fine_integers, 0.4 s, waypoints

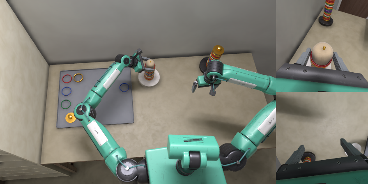R 452 -218 1071, 0 0 -100, 0 100 0, 110. L 717 31 945, 8 -81 -58, -100 -9 0, 67. Base. Camera -56 220 2281, 41 -6 -91, -15 -99 0
45156,-21814,107133,-7,-31397,-8,11000,71693,3085,94486,17330,-15809,9029,6655,0,0,0

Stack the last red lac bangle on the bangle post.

45132,-21827,107108,-6,-31400,0,11000,71702,3494,94304,17345,-15818,9036,8354,-9,-10,-5
